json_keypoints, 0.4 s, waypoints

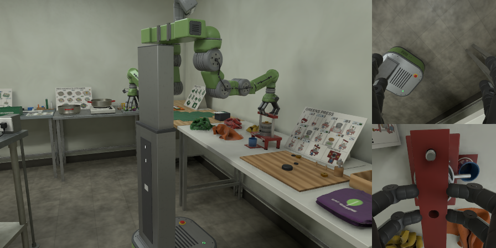R 638 -129 205, 1 2 -100, -96 27 0, 29, tips 19 -23 130, 18 21 130, -18 21 130, -18 -23 130. L 6 618 201, 0 0 -100, 81 59 0, 126, tips 18 74 147, 18 -74 147, -18 -74 147, -18 74 147. Base. Camera -751 -1316 530, 52 82 -22, 85 -53 1
{"right": {"points": [637.3, -130.6, 325.1, 661.8, -135.2, 205.2, 615.0, -122.0, 205.0], "thumb": [18.6, -23.4, 129.7], "index": [18.4, 21.2, 130.1], "middle": [-18.4, 21.5, 130.4], "ring": [-18.4, -22.8, 130.4]}, "left": {"points": [5.8, 618.1, 320.5, 64.4, 661.4, 200.4, -53.3, 574.8, 200.7], "thumb": [18.4, 74.0, 146.6], "index": [18.4, -74.1, 146.5], "middle": [-18.4, -74.1, 146.5], "ring": [-18.4, 74.1, 146.5]}, "base": [0.0, 0.0, 0.000]}

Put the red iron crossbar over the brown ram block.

{"right": {"points": [637.9, -129.6, 319.1, 654.7, -133.2, 199.1, 622.1, -124.0, 199.1], "thumb": [18.5, -16.4, 126.6], "index": [18.4, 8.1, 124.7], "middle": [-18.4, 7.8, 123.4], "ring": [-18.4, -5.9, 121.5]}, "left": {"points": [5.6, 617.5, 321.0, 64.0, 660.7, 200.7, -53.8, 574.4, 201.2]}, "base": [-0.1, -0.3, -0.001]}
